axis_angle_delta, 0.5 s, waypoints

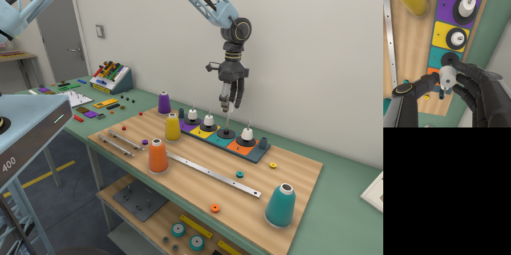R 710 398 174, 0 0 -100, 48 88 0, 36, tips 0 -29 175, 30 26 177, 0 30 179, -30 26 177. Base. Camera 531 -416 526, 3 87 -49, 100 -3 2

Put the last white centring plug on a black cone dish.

position: 0.8 1.0 -1.3; rotation: 0.11 -0.76 0.64 0.3; gripper: 2.1; thumb: 0.0 0.6 -0.2; index: 0.0 0.0 0.0; middle: 0.0 -0.9 -0.2; ring: 0.0 0.0 0.0
base: 0.0 0.0 0.0
